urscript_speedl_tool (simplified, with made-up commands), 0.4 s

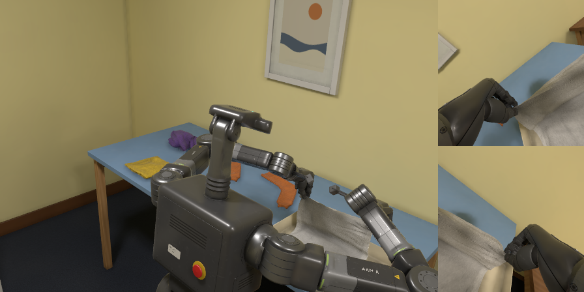R 526 763 1148, 18 97 18, 70 -25 67, 0, tips 15 39 124, 21 50 126, 4 48 124, -12 47 121, -28 49 109. L 345 763 1339, 18 97 17, -71 25 -66, 0, tips 15 -37 126, 22 -53 126, 4 -52 126, -13 -47 122, -28 -49 109. Base. Camera 1721, 1 40 92, 100 -3 0

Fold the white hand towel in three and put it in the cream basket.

right: speedl(in_tool([-0.001, -0.037, 0.023, -0.02, -0.01, 0.00]), a=5)
right: rq_move(255)
right: set_thumb([0.000, 0.000, 0.000])
right: set_index([0.000, 0.000, 0.000])
right: set_middle([0.000, 0.000, 0.000])
right: set_ring([0.000, 0.000, 0.000])
right: set_little([0.000, 0.000, 0.000])
left: speedl(in_tool([-0.001, 0.038, 0.022, 0.02, 0.00, 0.00]), a=5)
left: rq_move(255)
left: set_thumb([0.000, 0.000, 0.000])
left: set_index([0.000, 0.000, 0.000])
left: set_middle([0.000, 0.000, 0.000])
left: set_ring([0.000, 0.000, 0.000])
left: set_little([0.000, 0.000, 0.000])
set_base([0.000, 0.000, 0.000])
